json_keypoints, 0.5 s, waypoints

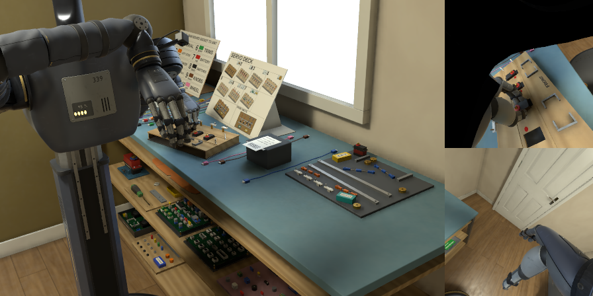R 435 72 1168, 0 0 -100, 100 0 0, 96, tips 15 -12 123, 21 106 124, 4 106 125, -13 107 122, -28 104 102. L -297 475 852, -1 -4 -100, -96 -28 2, 16, tips 15 -31 124, 23 -61 126, 6 -61 125, -10 -43 56, -22 -42 51. Base. Camera 1332 -340 1544, -79 47 -40, 53 85 -5
{"right": {"points": [434.8, 72.3, 1288.0, 376.8, 72.3, 1168.0, 492.8, 72.3, 1168.0], "thumb": [14.9, -12.0, 123.1], "index": [21.1, 105.6, 124.2], "middle": [3.9, 106.3, 125.3], "ring": [-12.6, 106.7, 121.6], "little": [-28.2, 104.4, 102.2]}, "left": {"points": [-296.0, 479.1, 971.8, -314.0, 469.8, 852.2, -279.9, 479.7, 851.6], "thumb": [15.1, -30.7, 124.5], "index": [23.2, -61.0, 125.6], "middle": [6.1, -61.4, 125.2], "ring": [-10.1, -43.2, 55.8], "little": [-21.9, -41.6, 51.2]}, "base": [0.0, 0.0, 0.000]}

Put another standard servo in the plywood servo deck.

{"right": {"points": [434.8, 72.7, 1288.1, 376.7, 72.7, 1168.1, 492.7, 72.7, 1168.0]}, "left": {"points": [-295.9, 479.1, 970.7, -315.6, 469.3, 851.2, -278.4, 480.2, 850.4], "thumb": [15.2, -28.4, 124.7], "index": [23.3, -63.5, 125.7], "middle": [6.4, -63.8, 125.3], "ring": [-10.4, -42.7, 55.9], "little": [-21.4, -41.2, 51.6]}, "base": [-0.3, 0.0, -0.001]}
